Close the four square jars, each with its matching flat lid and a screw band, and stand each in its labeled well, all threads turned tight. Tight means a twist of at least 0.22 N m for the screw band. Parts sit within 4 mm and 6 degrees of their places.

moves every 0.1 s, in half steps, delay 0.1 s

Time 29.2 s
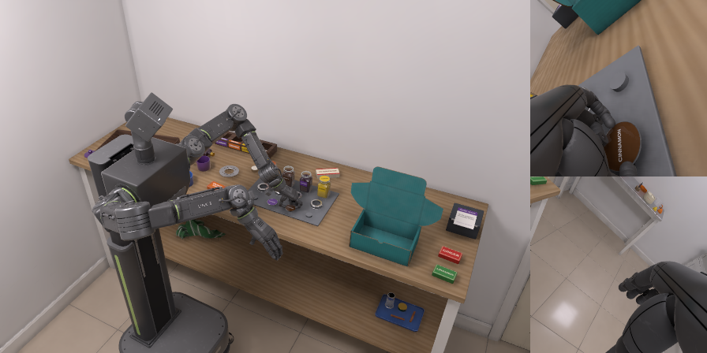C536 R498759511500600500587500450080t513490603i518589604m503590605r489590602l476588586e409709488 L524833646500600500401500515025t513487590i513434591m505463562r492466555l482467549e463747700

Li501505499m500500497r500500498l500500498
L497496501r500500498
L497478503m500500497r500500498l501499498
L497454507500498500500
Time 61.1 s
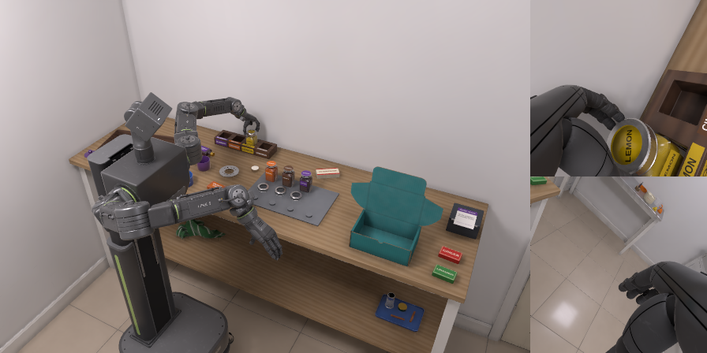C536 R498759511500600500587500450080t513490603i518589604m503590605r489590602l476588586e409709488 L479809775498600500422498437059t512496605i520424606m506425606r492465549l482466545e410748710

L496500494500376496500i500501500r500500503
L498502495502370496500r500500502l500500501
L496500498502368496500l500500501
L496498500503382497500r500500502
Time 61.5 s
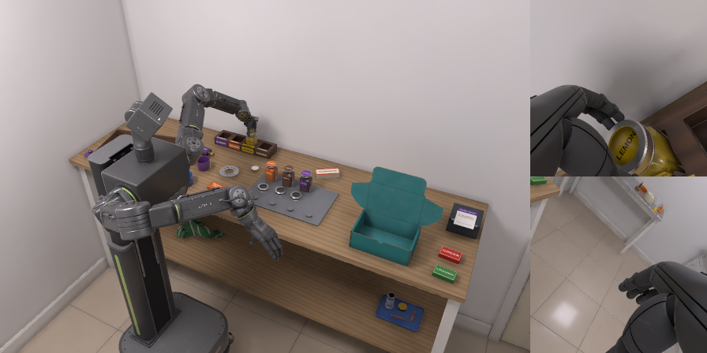C536 R498759511500600500587500450080t513490603i518589604m503590605r489590602l476588586e410709488 L479809773499600498477498403059t512497605i520425606m505425606r492466554l481466548e422727709

L496496500504404500500t500497500i500503500m500504500r500501502l501501502
L496496498503434499500t500496500i500504500m500505500
L496498498502458501500i500504500m500505500
Lt500496500i500504500
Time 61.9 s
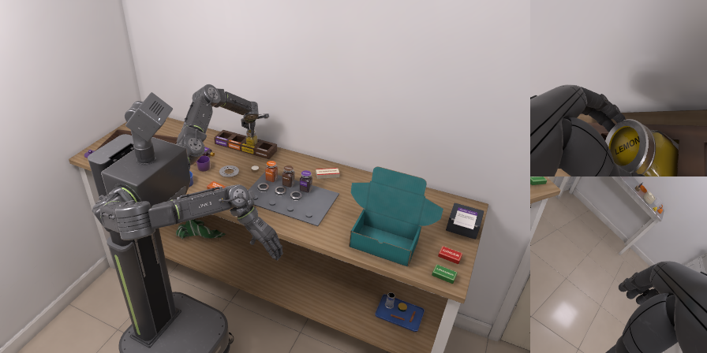C536 R498759511500600500587500450080t513490603i518589604m503590605r489590602l476588586e409709488 L478809774500600500523500403054t512495605i520427606m505428606r492466556l482467550e434727708

L498498499500496500500t500499500i499500500
L498498499500522500500t501492500i499504500m500504499r500500499l500500499
L497498501500552500500t501483498i499508499m500508498r500500497l500500498
L497498501498588499500t502477497i500511499m500511498l501500498
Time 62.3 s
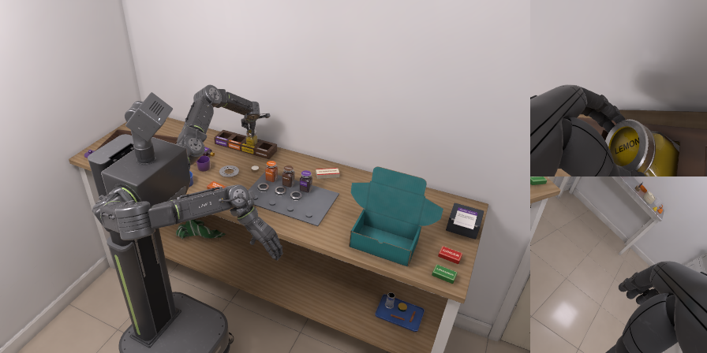C536 R498759511500600500587500450080t513490603i518589604m503590605r489590602l476588586e409709488 L479809774500600500526500403049t512492605i519430606m505431605r492467555l482468550e435727708

L498498499498614499500t501480497i500509499r500500497l501500498
L498498499498624499500t501482497l501500498
L498498499501622498500t500486498i499507499m500508498r500500498l500500498
L498498499501618498500t500490499i499506500m500506499r500500498l500500498
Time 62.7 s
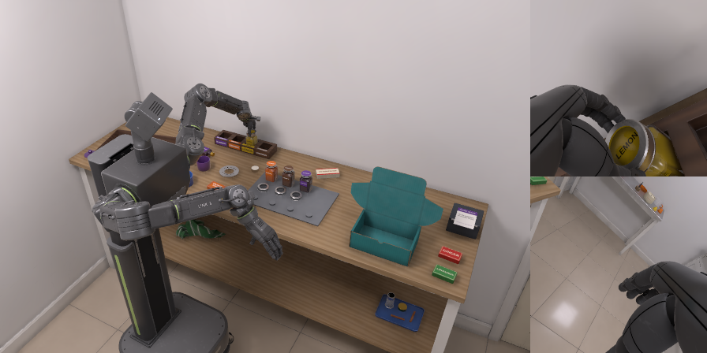C536 R498759511500600500587500450080t513490603i518589604m503590605r489590602l476588586e409709488 L479809774499600499478499403047t513491605i520431605m505432605r492467552l483467547e425726708

L497498501502616496500t499493500i500504500m501504500r500500498l500500498
L498498499501620498500t499494500i500503500m501503500r500499498l500499498
L496500498501628498500t499495500i500502500l500499499
L497502497501632498500t499493500i499503500l500499500
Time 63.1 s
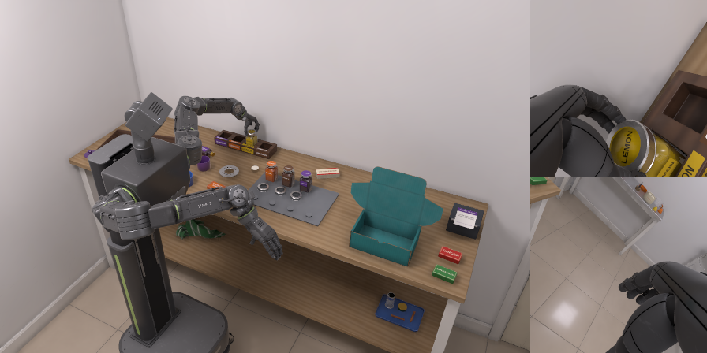C536 R498759511500600500587500450080t513490603i518589604m503590605r489590602l476588586e410709488 L479809774499600499420498440048t513493605i520431605m505432606r492466550l482467545e411741710

L498502495501624498500t499491499i499504500m500504499r499499500l500499500
L500500494500602496500t499494500i500503500m500503500r500499500
Lt500499500i500501500m500501500r501500500l500501500
L500498496501524498500t500502500i500499500m500499500r500501500l500501500
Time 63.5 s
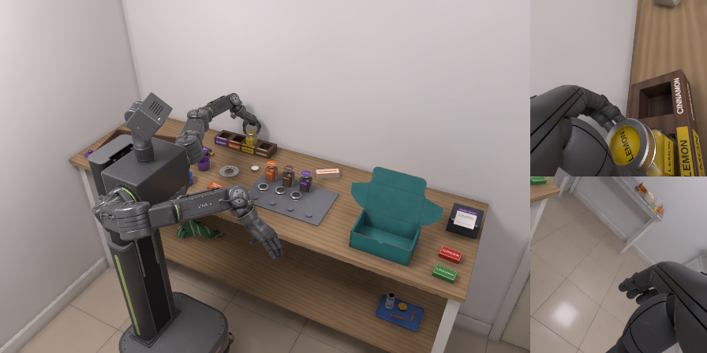C536 R498759511500600500587500450080t513490603i518589604m503590605r489590602l476588586e409709488 L479809774500600499400500497049t513492605i520430605m505431606r492465549l482466545e422757710

L497498497502490501500t500502500
L494498498501460503500t500502500i500498500m500498500
L494498500501422503500t500503500i500497500m500497500e393472496
L496496498502392501500i500496500m500496500
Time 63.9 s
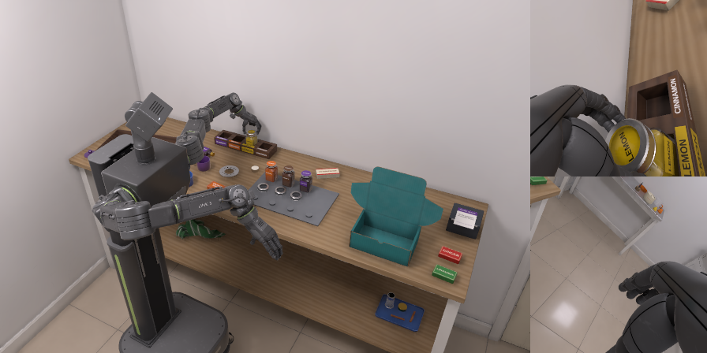C536 R498759511500600500587500450080t513490603i518589604m503590605r489590602l476588586e409709488 L479810774499600500400499492053t513495605i520428605m505430606r492466549l482467545e423757710

L497496497501378498500m500495500r500500501l500500501
L498496495502376494500r500500502l500500503e484360496
L498496495502378494500t499500500r500499504
L498498495502380494500l501500503e594352488
